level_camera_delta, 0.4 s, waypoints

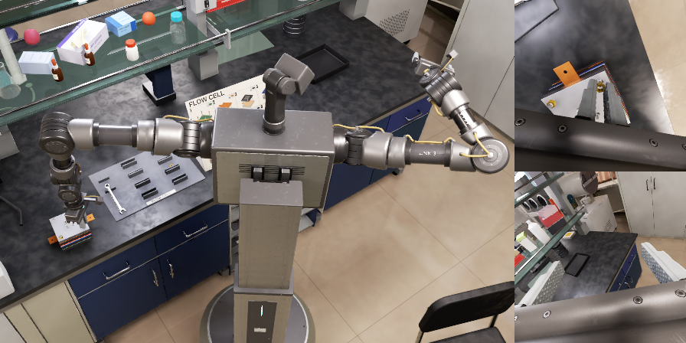R 634 1066 1433, 25 29 92, 94 18 -30, 110. L -596 1610 1117, 0 100 0, -13 0 -99, 11. Base. Camera 1710, 3 76 65, 100 -3 0

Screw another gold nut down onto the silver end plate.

R500500500 L500509500500502500497 B500500500
